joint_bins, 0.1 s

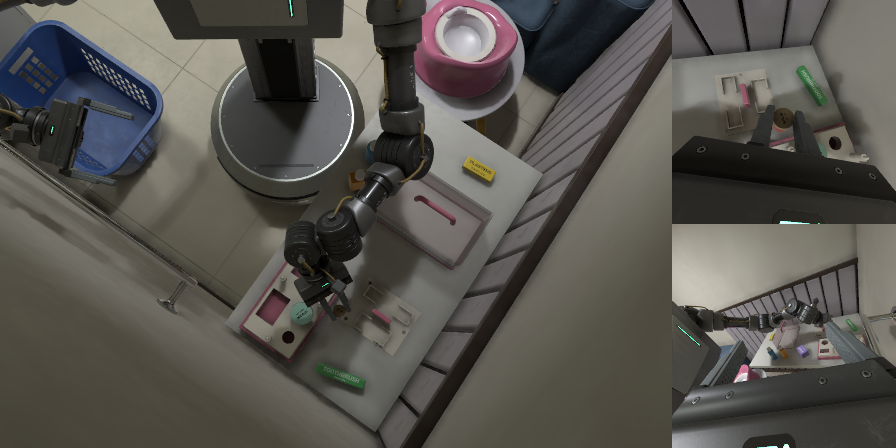R joints 23 76 -9 133 -28 28 -83, 412 -230 431, 26 96 -13, 94 -28 -18, 110. L joints 50 10 -45 78 -49 -93 -67, 694 163 127, 61 35 -71, 49 -87 -1, 27. Torso joints 763. Base. Camera 730 144 1445, -17 1 -99, 1 100 1

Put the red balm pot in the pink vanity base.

128 128 128 128 128 128 128 255 137 124 116 117 133 143 122 0 128 128 128 128
